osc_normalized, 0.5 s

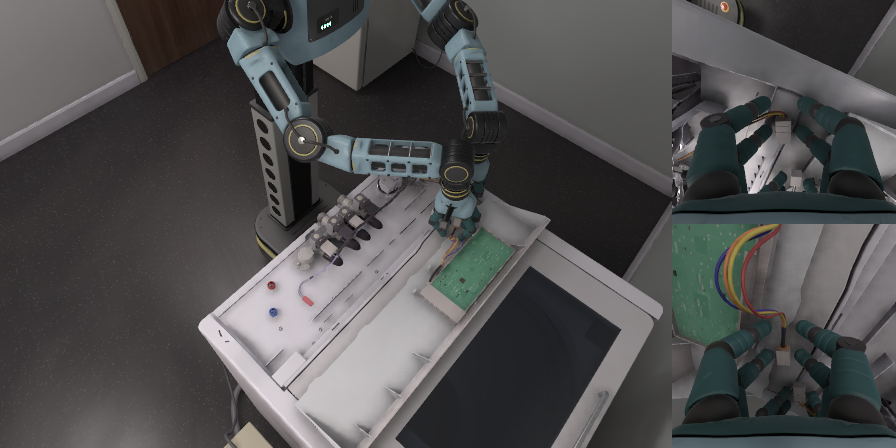R 619 -126 1030, 21 7 -98, -93 -30 -22, 24, tips 19 -20 131, 19 20 131, -19 20 131, -19 -20 131. L 561 -16 1020, 0 1 -100, 93 35 0, 27, tips 19 21 131, 19 -21 131, -19 -21 131, -19 21 131. Camera 776 -726 1902, -35 40 -84, 73 68 2

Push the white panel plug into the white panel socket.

[-0.003, 0.000, -0.005, 0.000, 0.000, 0.000, 0.79, 0.000, 0.045, 0.000, 0.000, -0.034, -0.002, 0.000, -0.034, -0.002, 0.000, 0.034, -0.002, 0.000, 0.000, 0.000, 0.000, 0.000, 0.000, 0.72, 0.000, -0.037, -0.001, 0.000, 0.031, -0.002, 0.000, 0.031, -0.002, 0.000, -0.031, -0.003]
